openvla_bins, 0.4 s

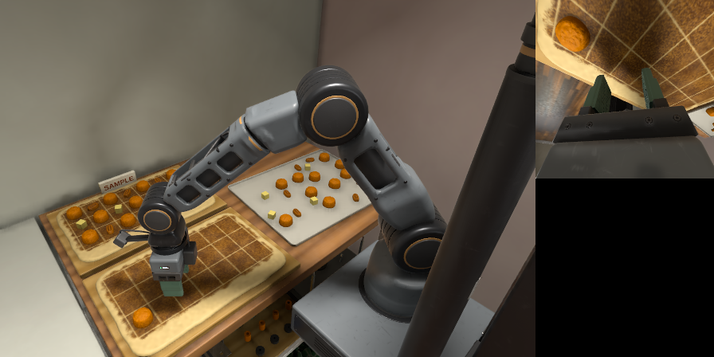R -190 208 744, -1 83 56, 0 -56 83, 50. Base. Camera 670, 1 -83 -56

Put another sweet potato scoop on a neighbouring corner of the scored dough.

183 100 173 128 115 118 135 128 128 128
